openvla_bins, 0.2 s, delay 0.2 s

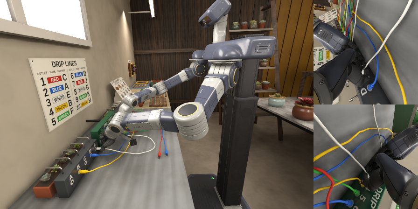R -272 185 863, -64 63 45, 0 58 -81, 0, tips 17 35 107, 19 57 108, 6 43 74, -10 40 66, -21 39 60. L -273 228 737, -64 76 11, -2 13 -99, 1, tips 17 -35 106, 18 -58 108, 6 -44 74, -10 -40 66, -22 -39 59. Base. Camera 458, -4 -95 -30

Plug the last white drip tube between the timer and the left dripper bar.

125 127 128 128 128 128 0 128 127 127 128 128 127 128 128 128 128 128 128 128 128 128 125 127 128 128 128 128 0 128 127 128 128 130 128 128 128 128 128 128 128 128 128 128 128 128 128
